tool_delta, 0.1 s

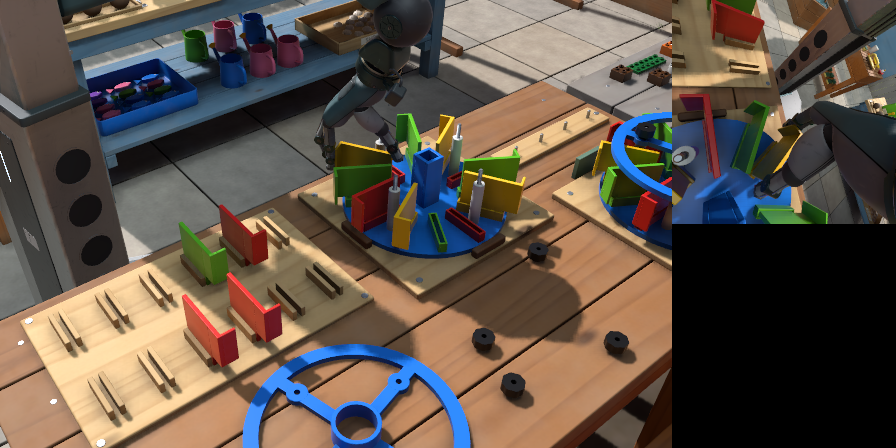R 43 613 900, 31 95 1, -92 29 28, 90, tips 15 -7 124, 21 100 126, 4 97 126. Base. Camera 680, 0 64 77, 100 0 0

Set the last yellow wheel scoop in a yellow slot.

R500500500500500500505t500497500i500500500m500505500 B500500500
